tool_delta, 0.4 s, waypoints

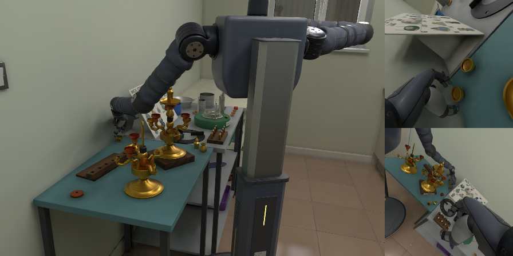R 328 226 1536, 0 100 0, -100 0 7, 25, tips 15 19 124, 15 74 125, 6 44 74, -10 40 66, -21 40 59. L -380 603 1623, -33 94 7, -21 0 -98, 53, tips 15 -13 125, 24 -80 126, 6 -81 126, -10 -40 66, -21 -39 59. Base. Camera 656, 1 33 94, 100 -3 0

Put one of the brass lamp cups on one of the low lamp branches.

R500500500500500500499t500500500i500500500m500500499r500500500l500500500 L508499521501500500501t500499500i500500500m500500500r500500500l501500499 B500500500
